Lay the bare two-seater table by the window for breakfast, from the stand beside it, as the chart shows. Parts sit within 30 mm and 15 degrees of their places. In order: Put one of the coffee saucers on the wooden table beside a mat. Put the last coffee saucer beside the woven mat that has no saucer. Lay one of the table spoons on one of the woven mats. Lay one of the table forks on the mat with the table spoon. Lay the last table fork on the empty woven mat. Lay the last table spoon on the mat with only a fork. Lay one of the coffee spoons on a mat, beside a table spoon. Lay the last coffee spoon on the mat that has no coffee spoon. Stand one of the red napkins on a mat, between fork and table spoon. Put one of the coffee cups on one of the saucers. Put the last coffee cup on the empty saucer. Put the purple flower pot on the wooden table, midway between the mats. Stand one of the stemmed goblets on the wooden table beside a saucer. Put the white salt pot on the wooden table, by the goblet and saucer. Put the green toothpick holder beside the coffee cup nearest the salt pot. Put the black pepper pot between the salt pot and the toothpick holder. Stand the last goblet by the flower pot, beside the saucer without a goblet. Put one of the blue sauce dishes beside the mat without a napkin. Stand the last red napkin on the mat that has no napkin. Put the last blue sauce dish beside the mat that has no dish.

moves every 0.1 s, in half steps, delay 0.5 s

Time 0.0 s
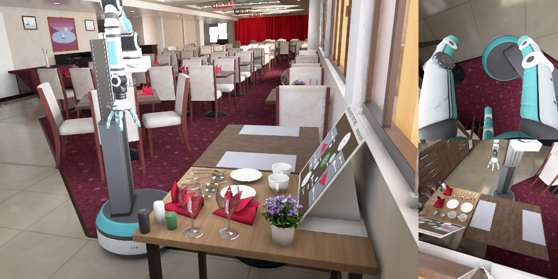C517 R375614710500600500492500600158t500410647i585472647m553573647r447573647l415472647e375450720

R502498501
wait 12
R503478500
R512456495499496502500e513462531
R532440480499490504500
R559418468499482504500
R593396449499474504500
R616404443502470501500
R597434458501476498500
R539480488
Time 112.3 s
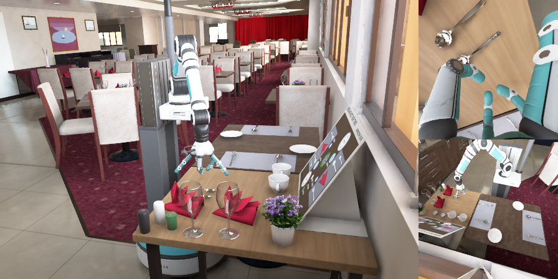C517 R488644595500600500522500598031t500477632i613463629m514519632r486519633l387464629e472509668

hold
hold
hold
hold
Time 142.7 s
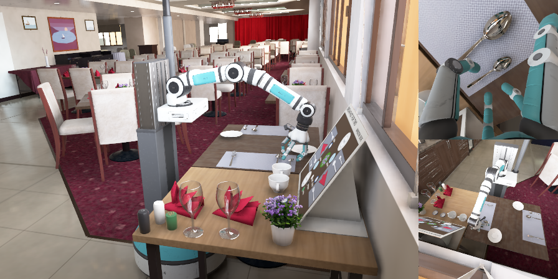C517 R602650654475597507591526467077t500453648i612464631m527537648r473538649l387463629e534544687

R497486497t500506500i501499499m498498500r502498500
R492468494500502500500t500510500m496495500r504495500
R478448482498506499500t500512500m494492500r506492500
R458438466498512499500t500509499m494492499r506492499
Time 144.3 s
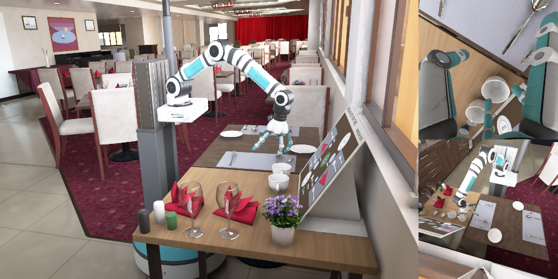C517 R567629624484598510570518431104t500436646i612463630m534547646r466548647l387463629e511515674

R415490428494530498500t500508500i500501500m498497500r503496500l501501501
R415490428497530497500t500500501i502500498m503504501r497504501l499500499
R415492430497530497500r498503500
R415492430494530498500t500498500m502503500l498499497
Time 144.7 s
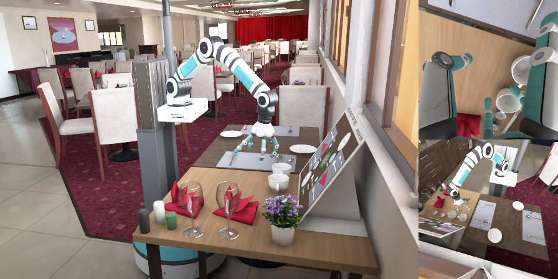C517 R551628610489599510556515419097t500441646i612463630m532544646r468545647l387463629e503512670

R415490430493530499500l496498496
R415490430494528498500
R415490430494528498500l497499497
R415490430496530499500
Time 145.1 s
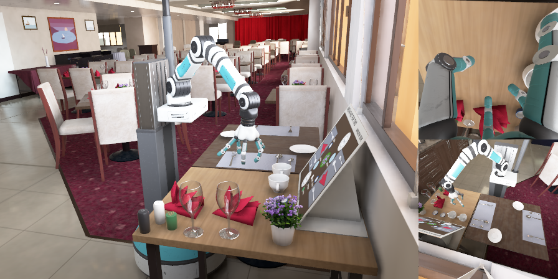C517 R533626594493599509536511407090t500447647i612464629m531542647r469542647l390465632e493510663

R415490430494530501500
R415490430493530499500l498499498
R416490432494530498500
R416490432494530498500l497499497
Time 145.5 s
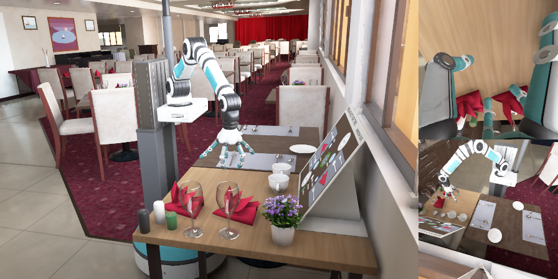C517 R515625578497600507515507401094t500445646i613464629m532544647r468544647l388463630e484512657

R418492433494526501500l499500499
R421492435494520501500l499500499
R432492444496512499500
R446492459
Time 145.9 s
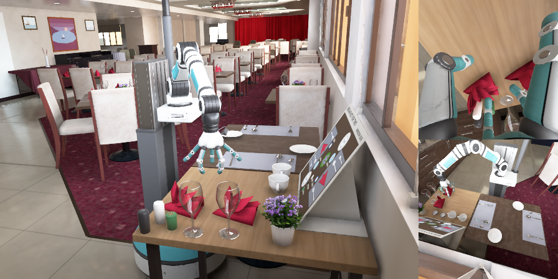C517 R494623561499600503489503401094t500445646i613464629m532545647r468545647l388464630e473518649

R466494475
R485496490
hold
hold
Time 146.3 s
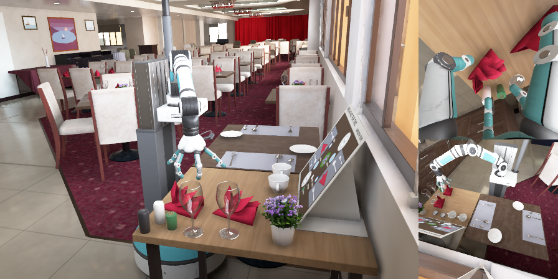C517 R477622546500600500474500403094t500445646i613464629m532545647r468545647l389464631e465527643

R500498503500502500500
hold
hold
hold
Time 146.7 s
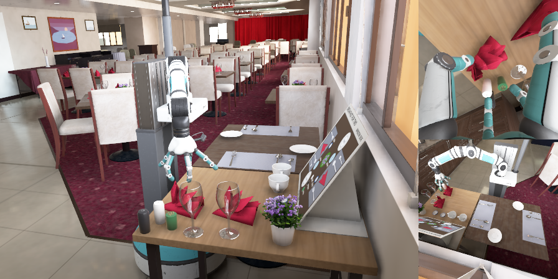C517 R473621543500600500474500403094t500445646i613464629m532545647r468545647l389464631e463531641

hold
R500498503
R502498504
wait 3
R499516502
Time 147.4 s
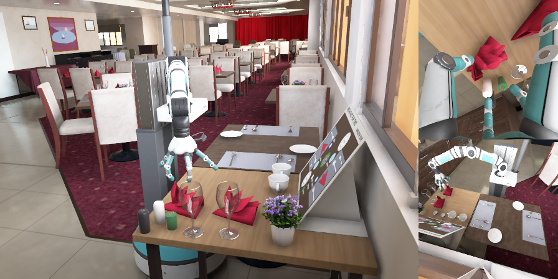C517 R473621543500600500473500404094t500445646i613464629m532545647r468545647l389464631e463531641

R499538502
R496562502
R496572502
R499570502497498500500
R500558503
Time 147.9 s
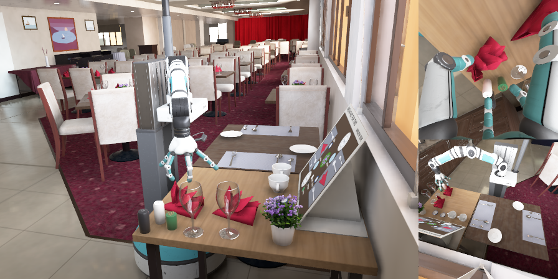C517 R473621543500600500473500404094t500445646i613464629m532545647r468545647l389464631e463531641

R500542503
R500530503500500500500
R499514502
hold
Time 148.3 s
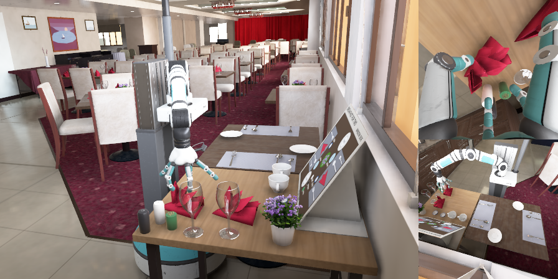C517 R473635543500600500473500404094t500445646i613464629m532545647r468545647l389464631e463539638

hold
hold
hold
Rt500503500m498497500r502497500
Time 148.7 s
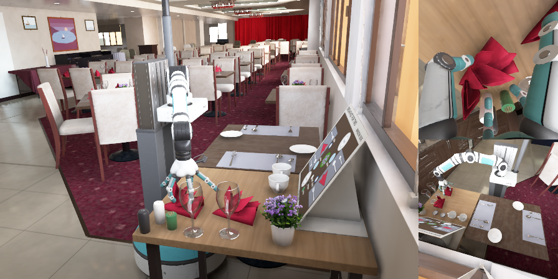C517 R473644543500600500474500403094t500445646i613464629m532545647r468545647l389464631e464543637

Rt500505500m497496500r503496500
Rt500505500m497496500
Rt500505500m497496500r503496500
Rt500505500m497496500r503496500
Rt500505500m497496500r503496500
Rt500505500m497496500r503496500
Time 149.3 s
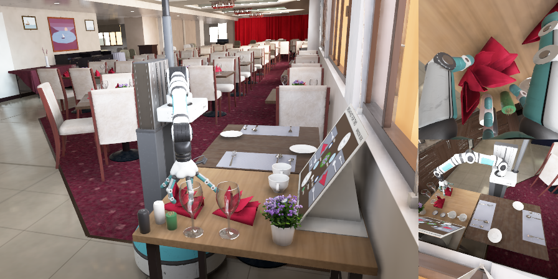C517 R473645543500600500474500403092t500446646i613464629m532544647r468544647l389464631e464543637

Rt500505500m497496500r503496500
Rt500505500m497496500r503496500
Rt500505500m497496500r503496500
Rt500505500m497496500r503496500
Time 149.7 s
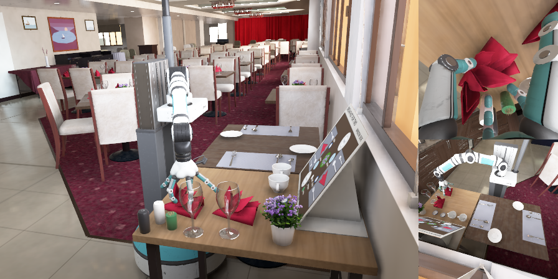C517 R473645543500600500474500403080t500453647i613464629m528539647r472539647l389464631e464543637

Rt500505500m497496500r503496500
Rt500499500m500499500r503496500
Rt500499500r503496500
Rr503496500
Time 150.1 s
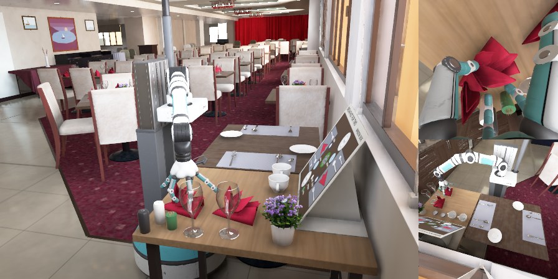C517 R473645543500600500474500403067t500460647i613464629m525534647r475534647l389464631e464543637

Rr503496500
Rr503496500
Rr503496500
Rt500504499i499500501m497497499r501498499l499500499
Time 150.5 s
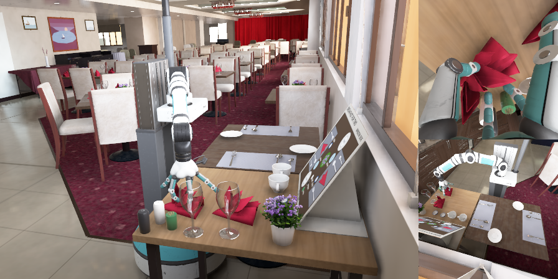C517 R473644543500600500474500403062t500461647i613464629m524533647r478530647l389464631e464543637

Rt500509498i496501504m495494498r503496498l501500501
Rt500513496i494502505m493491497r505493496l504501504
Ri494502505r505492496l507502506
Rt500512496i494502505m494491497r506491496l507503506
Rt500511496i494502505l507502505
Ri494502505
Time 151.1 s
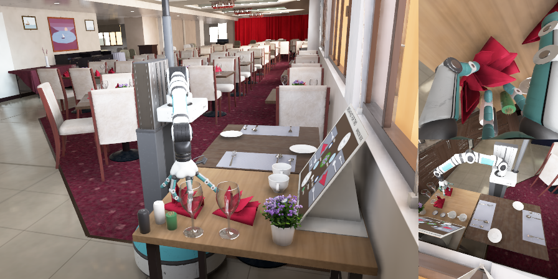C517 R473644543500600500474500403058t500460647i613464629m524532647r481526647l389464631e464543637

Ri494502504l503501502
Ri494502504l505502503
R500494503
R500488503t500509497i495501503m495493497r504493497l505502503
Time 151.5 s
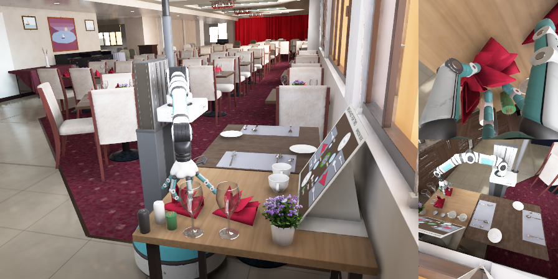C517 R473645543500600500474500403054t500464646i606466635m522531646r482525646l396466637e464543637

R500480503m496493498r503494498l505501503
R501474506t500508498m496494498l504501502
R506472515i498501501
R513470529i498501501l502501501
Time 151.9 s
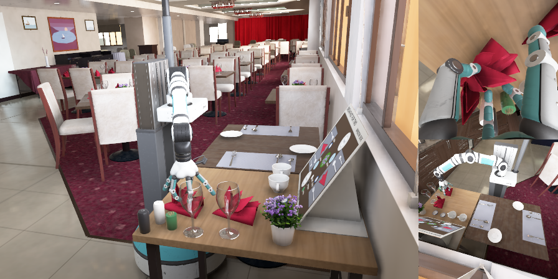C517 R473645543500600500474500403053t500464646i599468640m522530646r482524646l400467640e464543637

R520472548500496500500r503495498l502501501
R528476564500490500500i498501501l502501501
R535480578500482500500t500507497l502501501
R540484587502474501500
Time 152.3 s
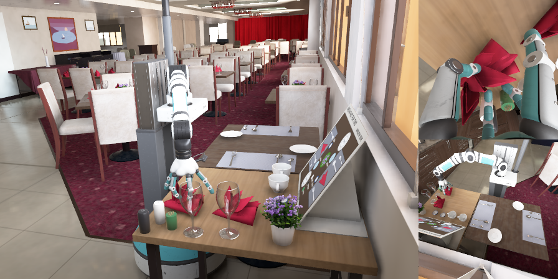C517 R473641543500600500474499403052t500464646i595469643m522530646r482524646l407470644e464538638

R540486587503466500500
R538490580501462498500
R533494573500462500500
R531494569500464500500
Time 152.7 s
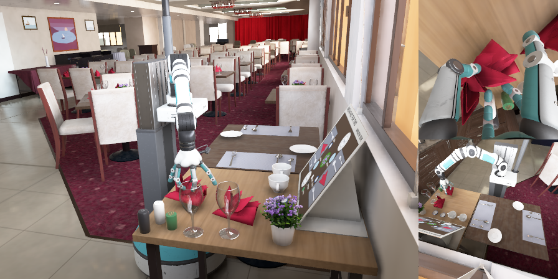C517 R477636552500600499477499403052t500465646i593470644m522529646r483524646l409470644e466527643

R532494568503464500500
R531496569503462500500
R531496569500462500500
R530496568500462500500
